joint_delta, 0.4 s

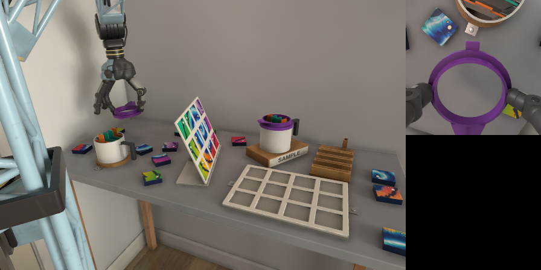R joints 84 36 62 115 -41 53 -59, 522 -346 153, 1 -1 -100, 52 85 -1, 84, tips 0 -59 176, 30 95 176, 0 48 178, -30 95 176. Torso joints 445. Base. Camera -460 -209 420, 84 -38 -39, -43 -90 -5

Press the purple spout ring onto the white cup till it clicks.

R620514639611442509170485t500518499i500500500m500474495r500500500 B500500500
